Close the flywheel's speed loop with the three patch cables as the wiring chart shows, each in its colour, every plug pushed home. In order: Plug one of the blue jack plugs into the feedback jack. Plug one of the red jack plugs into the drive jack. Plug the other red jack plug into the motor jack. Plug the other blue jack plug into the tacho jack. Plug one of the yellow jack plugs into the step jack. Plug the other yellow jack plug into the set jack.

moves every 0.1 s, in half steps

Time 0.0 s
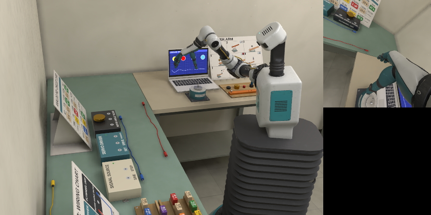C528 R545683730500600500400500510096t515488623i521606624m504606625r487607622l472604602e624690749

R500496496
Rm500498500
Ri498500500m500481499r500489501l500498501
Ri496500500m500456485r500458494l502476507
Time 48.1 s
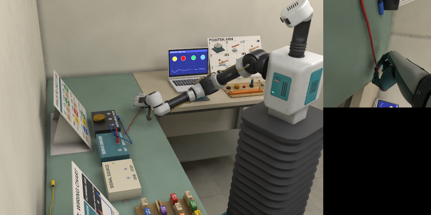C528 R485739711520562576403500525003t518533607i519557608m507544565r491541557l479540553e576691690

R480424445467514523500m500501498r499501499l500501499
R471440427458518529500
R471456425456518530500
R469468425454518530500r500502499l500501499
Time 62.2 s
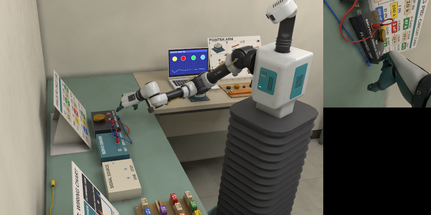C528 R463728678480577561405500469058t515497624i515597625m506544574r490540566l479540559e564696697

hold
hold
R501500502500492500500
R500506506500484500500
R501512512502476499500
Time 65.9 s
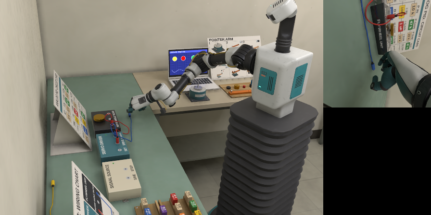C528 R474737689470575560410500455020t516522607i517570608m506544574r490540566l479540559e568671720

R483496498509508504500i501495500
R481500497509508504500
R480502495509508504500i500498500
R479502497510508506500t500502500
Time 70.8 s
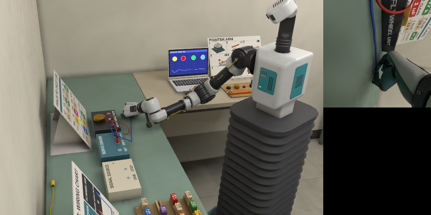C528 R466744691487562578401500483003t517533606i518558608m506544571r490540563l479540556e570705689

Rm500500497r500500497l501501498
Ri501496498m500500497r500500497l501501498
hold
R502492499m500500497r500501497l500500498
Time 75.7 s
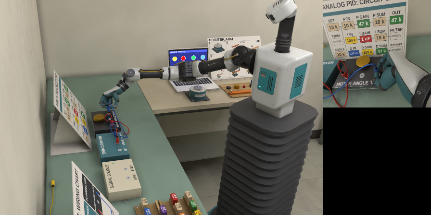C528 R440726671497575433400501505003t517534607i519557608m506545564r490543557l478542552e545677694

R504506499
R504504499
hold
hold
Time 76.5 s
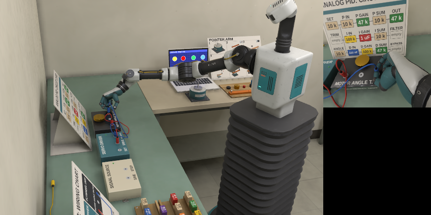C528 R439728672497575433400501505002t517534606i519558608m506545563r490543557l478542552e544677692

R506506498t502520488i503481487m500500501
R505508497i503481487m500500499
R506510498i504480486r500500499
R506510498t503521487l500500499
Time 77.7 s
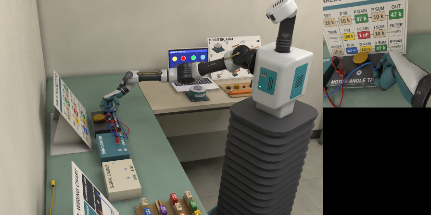C528 R439732672497574433400500505002t519534606i519557607m507545563r490543556l478542551e543677689

hold
hold
R507504496
R507498496
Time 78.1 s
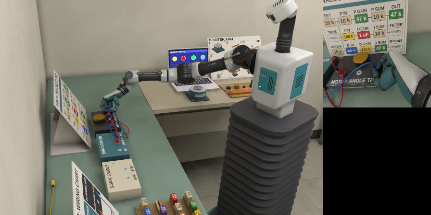C528 R439732672497574433400500505002t519534607i519557607m507545563r490543556l478542551e542677689

R507494496
R505492497
hold
hold
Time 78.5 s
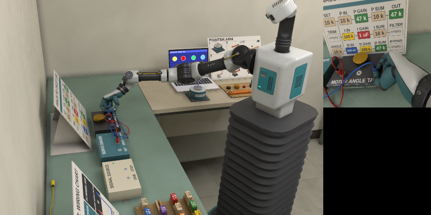C528 R439732672497575433400501505002t518534607i518557608m507545563r490543556l478542551e543677690

Rt500517489i504484490
Rt499512492i502488493m500501499r499501499
R507492496t499510494i502490495
R507490496i501489494
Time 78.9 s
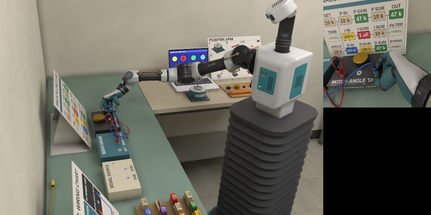C528 R439731672497574433400501505002t516535606i520557609m507546562r490544555l478542551e543677690

R505490497t501512493i500487492
Rt502511494
Rt502509495i502489493
Rt502510495
Rt503512493i503487491m500500501
Rt502510494i502489493
R508494498t501503498i501496498m500499500
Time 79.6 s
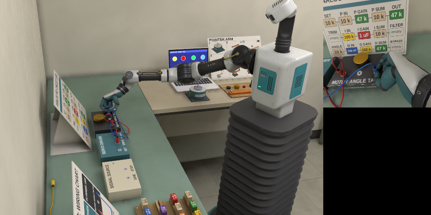C528 R439731672497575433400501505002t515535606i518557609m507546563r489544555l478542551e543677690

R508496498t500499500i500501500m500500499
Rt500496500i500503500
R506498498t500494501i499506500
R506498498t501494500i499511499m500499505r500498504l501498504
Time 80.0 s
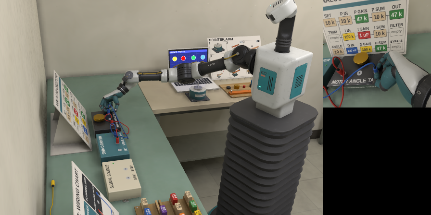C528 R439731672497575433400500505009t515530607i518562609m507545562r489544555l478542551e543677690

Ri499507499m500500507r501496505l500499503
Rm500499509r500499504l501498506
Rt501499500m500499507r500500502l500499503
Rr500500502l500500503
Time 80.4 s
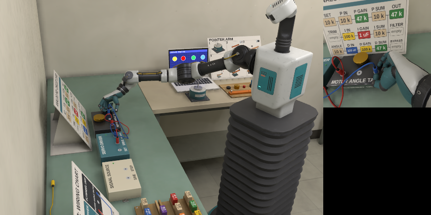C528 R439732672497575433400501505014t517527606i517567608m507544572r490541561l478539556e543677690

Ri500499500m500500502r500500502l500500502
Rr500500502
R508494498m499500501r500500502l501500502
Rr500500502
Rm500500501r500500502l501500501
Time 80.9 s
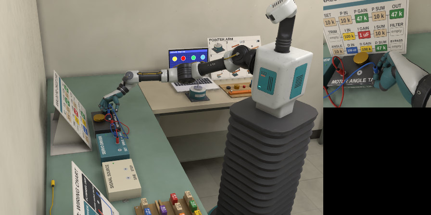C528 R440732672497575433400501505013t517527606i517567608m506544574r490541564l479540559e543678690

Rr500500502
hold
Rr500499501
R506480507t499489502i499512500
R506454521t498485510i497521513
R512420536502500499500t499479516i498524517
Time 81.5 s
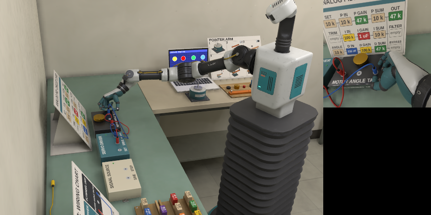C528 R440728674497575434400500505029t516517610i516579613m506544574r490540566l479539559e544676693

R524396543506498498500t502481514
R536400534515490496500t501487507i501506504
R543430516530482488500t500495502i501503501
R545460499541478483500t499497500i500502500
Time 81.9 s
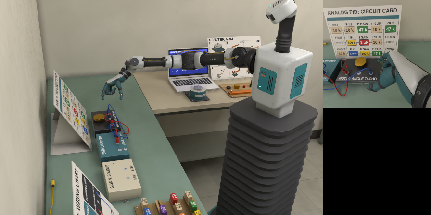C528 R445712681504581442400504499056t517499624i515595625m506544574r490540566l479539559e549665707

R542478493547476482500t499498500
R544484493549476483500t499499500
R546486492550478485500
R548486494553482488500
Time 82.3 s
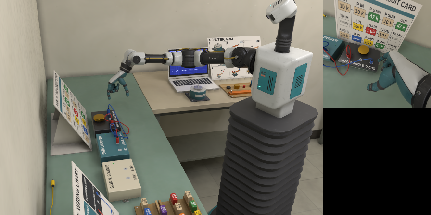C528 R453709681521594473402518487058t515497624i515596625m506544574r490540566l479539559e548663707

R550486493554486492500
R552486493555488496500
R554486492556492500500
R556488494555498504500
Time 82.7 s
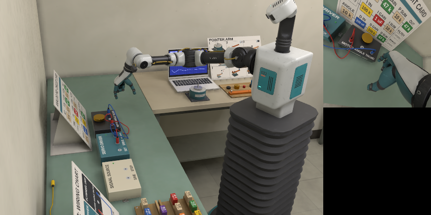C528 R463707681525596511404526488058t515497624i515596625m506544574r490540566l479539559e550663709

R558490493554502511500
R561490495552506515500
R561490495549510522500
R557490497544512526500
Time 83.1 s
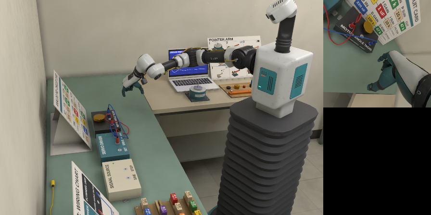C528 R474706681516589544402518500058t515497624i515596625m506544574r490540566l479539559e553664712

R549492498538512525500
R541494498530510519500
R530496496522508515500
R520496499515506511500
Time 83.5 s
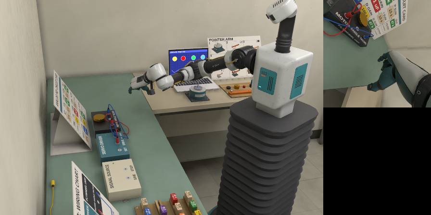C528 R481704682507579560400502509058t515497624i515596625m506544574r490540566l479539559e558682706

R512498499510504506500
R508498500
R506500498502502499500
hold
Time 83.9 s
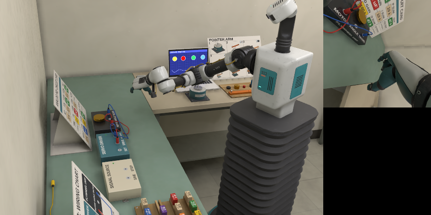C528 R483704682506577564401498511058t515497624i515596625m506544574r490540566l479539559e560686703

R501498498
hold
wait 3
R498498499
hold
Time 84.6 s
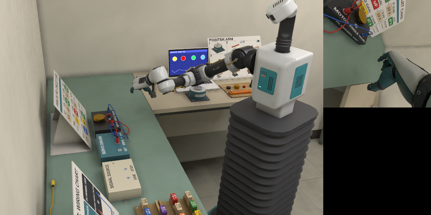C528 R483704682506577564401499511058t515497624i515596625m506544574r490540566l479539559e559687703

R497498497
hold
R501498498
hold
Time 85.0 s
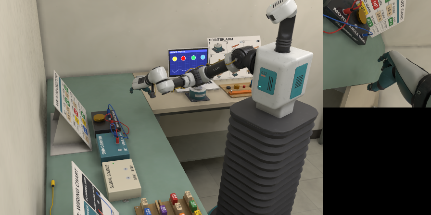C528 R482705682506577564401499511058t515497624i515596625m506544574r490540566l479539559e559688702

B501500501
B505500506
B512501515
B521502526
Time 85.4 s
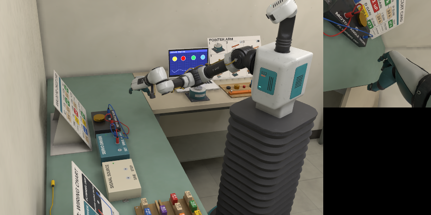C528 R480704678505577563400498509058t515497624i515596625m506544574r490540566l479539559e556687699

R496498491502500500500 B529504536
B536505545
B540506551
B545506558
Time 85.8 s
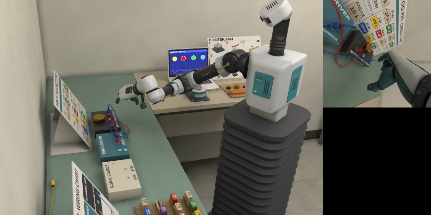C528 R465704646497577564400499497058t515497624i515596625m506544574r490540566l479539559e538688676

B549507562
R500498496 B550507563
B550507563
B548507561
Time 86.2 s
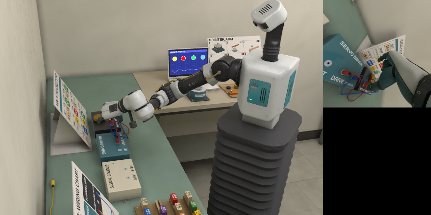C528 R449705597485577562402499479058t515497624i515596625m506544574r490540566l479539559e516688641

B545507557
B540506551
B534504543
B528503535
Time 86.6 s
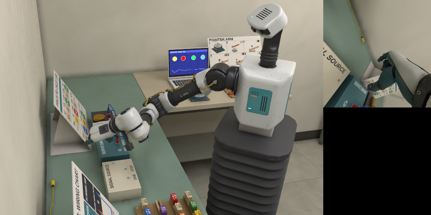C528 R444705554476576560407499464058t515497624i515596625m506544574r490540566l479539559e503688609

B520502526
B511502515
hold
hold
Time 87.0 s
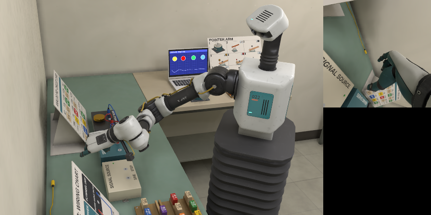C528 R444705540473576558409499459058t515497624i515596625m506544574r490540566l479539559e500687598

hold
hold
hold
hold
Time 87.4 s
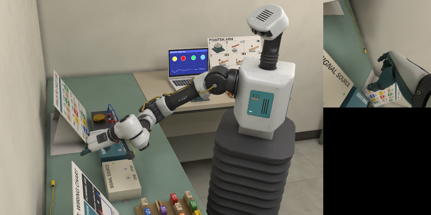C528 R444705541473577558409499459058t515497624i515596625m506544574r490540566l479539559e500688597

hold
hold
R483514501
R460534501498502499500
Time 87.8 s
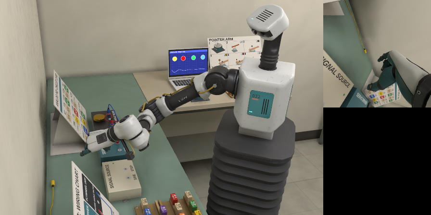C528 R443705541473577558409499459058t515497624i515596625m506544574r490540566l479539559e500688597

R435556502497502497500
R421566500497502497500
R414568496
R413566490498502499500
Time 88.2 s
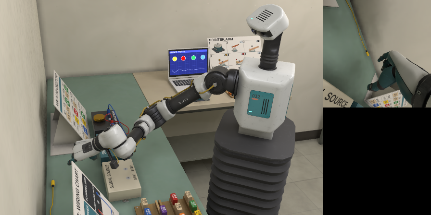C528 R428718541476578557408500461058t515497624i515596625m506544574r490540566l479539559e502692592

R416560480
R425554472
R443548475
R459544484499498502500
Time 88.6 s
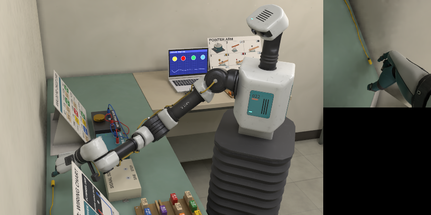C528 R413730537477579557408501462058t515497624i515596625m506544574r490540566l479539559e505695574

R477538493
R488532497
R498526499
R502522501
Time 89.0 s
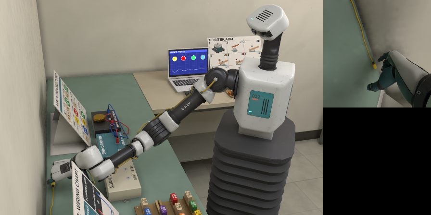C528 R409737536476579557408501461058t515497624i515596625m506544574r490540566l479539559e506696568

R502518501
R502514501
R502508501
R503504503
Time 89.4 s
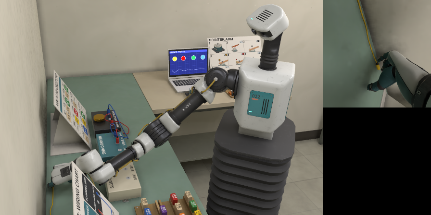C528 R409741536476579557408500461058t515497624i515596625m506544574r490540566l479539559e507696567

R510498507
R518496509
R525494513
R528496518
